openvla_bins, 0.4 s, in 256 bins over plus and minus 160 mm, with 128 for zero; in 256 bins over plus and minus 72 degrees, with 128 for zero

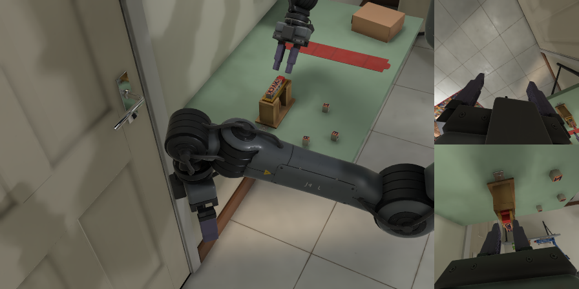R 190 -223 1419, -26 95 16, 86 30 -41, 28. L -26 130 929, 9 69 72, -26 -68 69, 94. Base. Camera 1806, -9 -69 -72

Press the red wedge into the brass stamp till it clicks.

126 133 128 175 145 106 75 128 128 128 128 128 128 255 128 128 128
